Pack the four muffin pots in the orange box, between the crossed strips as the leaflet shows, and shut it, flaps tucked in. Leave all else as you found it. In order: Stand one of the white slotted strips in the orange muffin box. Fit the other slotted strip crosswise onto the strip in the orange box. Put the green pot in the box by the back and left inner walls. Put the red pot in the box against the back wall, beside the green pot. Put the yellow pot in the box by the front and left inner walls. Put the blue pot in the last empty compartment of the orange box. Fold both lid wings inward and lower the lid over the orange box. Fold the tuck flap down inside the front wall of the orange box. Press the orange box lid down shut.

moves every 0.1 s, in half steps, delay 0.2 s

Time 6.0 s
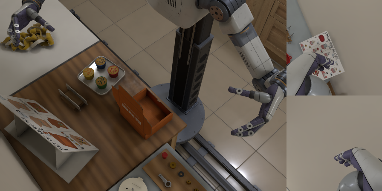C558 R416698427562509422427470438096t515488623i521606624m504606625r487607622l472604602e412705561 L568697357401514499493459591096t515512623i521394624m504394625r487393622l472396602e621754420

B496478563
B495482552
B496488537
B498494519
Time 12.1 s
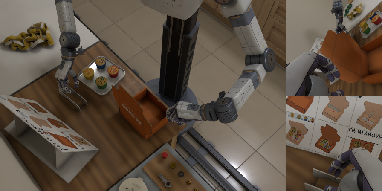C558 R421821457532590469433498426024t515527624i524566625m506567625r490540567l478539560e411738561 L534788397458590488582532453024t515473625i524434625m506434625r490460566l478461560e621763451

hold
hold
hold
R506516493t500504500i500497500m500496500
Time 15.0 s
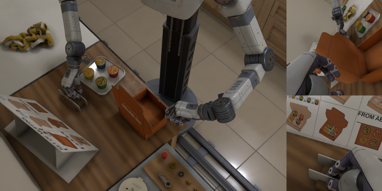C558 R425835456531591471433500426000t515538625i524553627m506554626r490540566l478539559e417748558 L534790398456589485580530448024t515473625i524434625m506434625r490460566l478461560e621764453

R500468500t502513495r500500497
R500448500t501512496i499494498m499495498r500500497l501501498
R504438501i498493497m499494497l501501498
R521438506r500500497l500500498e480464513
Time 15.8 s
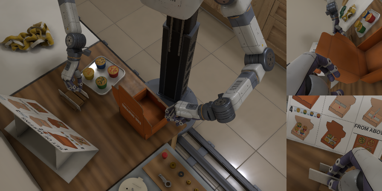C558 R429821457531591471432500426000t515540624i523553625m506553625r490540559l479540554e412740562 L533790398456589485580530448024t515473625i524434625m506434625r490460566l478461560e621764453

R614484529498504501500
R613486521498504501500r499501499l500501499e545548509
R614488502500506500500e553562490
R611492476500506500500e565578469
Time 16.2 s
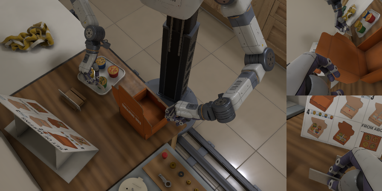C558 R450816463529591470430498428000t515540624i523553625m506553625r491541558l479541552e419746567 L534790398456589485580530448024t515473625i524434625m506434625r490460566l478461560e621764453

R602496451500506500500r500501499e577586450
R594502434498504501500e582584434
R591504425498504501500e585576425
R590508422499504502500e586566419
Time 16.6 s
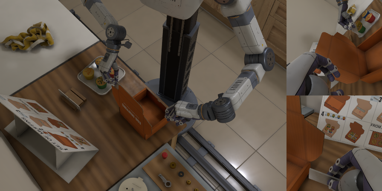C558 R472814460527591468427498431000t515540624i523553625m506553625r490542557l478542551e432761562 L534790398457589485580530448024t515473625i524434625m506434625r490460566l478461560e621764453

R590508422499506502500e589556416
R589510424499506502500e589544418
R587512423498506501500e588534420
R578512431e580522427
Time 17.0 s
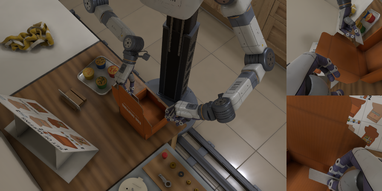C558 R490815445525591466425496434000t515540624i523553625m506553625r490542556l478542551e449774547 L534790398457589485580530448024t515473625i524434625m506434625r490460566l478461560e621764453

R562508445498504499500e562514443
R539504466
R517502484
hold
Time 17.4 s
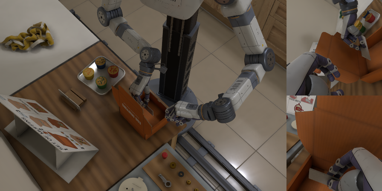C558 R506817431524590465423495436000t515540624i523553625m506553625r490542556l478542551e465779532 L534790398457589485580530448024t515473625i524434625m506434625r490460566l478461560e621764453

hold
R500500500
R500504500
R502522499502502507500
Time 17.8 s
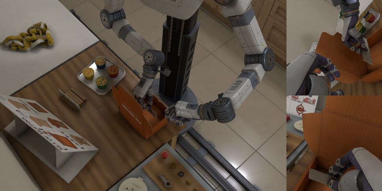C558 R508817429524590464423495437000t515540624i523553625m506553625r490542556l478542551e467780530 L534790398457589485580530448024t515473625i524434625m506434625r490460566l478461560e621764453

R502544499502504513500
R505562497
R501570498501500504500e509500492
R500560500e504500493
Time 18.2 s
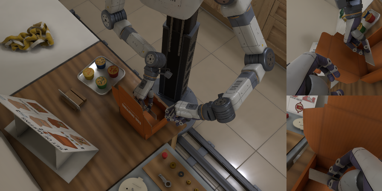C558 R508821429519592465422493438000t515540624i523553625m506553625r490542556l478542551e469780529 L534790398457589485580530448024t515473625i524434625m506434625r490460566l478461560e621764453

R498544501e502500494
R499528502
R500520500
R500512500
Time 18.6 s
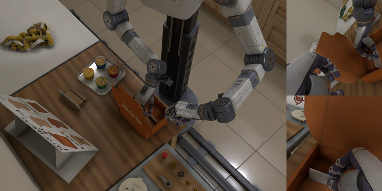C558 R508833429518592465422491438000t515540624i523553625m506553625r490542556l478542551e471780528 L534790398457589485580530448024t515473625i524434625m506434625r490460566l478461560e621764453

Rt502511497i499494498m500493497r500501499
hold
hold
hold
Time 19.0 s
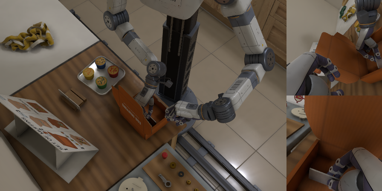C558 R508836429518592465422491438000t515540624i523553625m506553625r490542556l478542551e471780528 L534790398456589485580530448024t515473625i524434625m506434625r490460566l478461560e621764453

Rt500506498i499496499m500496498
Rt500501500i500499500m500499500
Rt500498500i500502500m500502500
Rt500496500i500504500m500504500
